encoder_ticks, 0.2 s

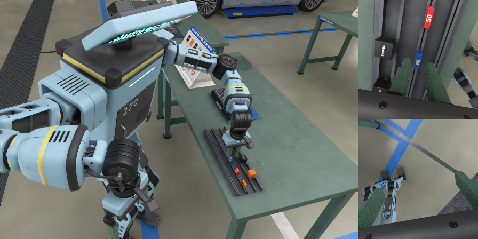R joints -2 114 20 114 112 -83 30, 372 -425 332, 0 0 -100, 0 -100 0, 110. L joints 89 33 -95 91 77 -77 12, 487 167 70, 0 -1 -100, -73 -68 0, 24. Torso joints 491. Base. Camera 633 -694 952, -34 69 -64, 88 47 4
2029,3342,2273,3341,3323,1099,2386,110,3059,2426,966,3078,2926,1175,2189,24,491,0,0,2048

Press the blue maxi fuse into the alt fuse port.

2029,3342,2273,3341,3323,1099,2386,110,3041,2419,962,3061,2912,1191,2184,24,491,0,0,2048
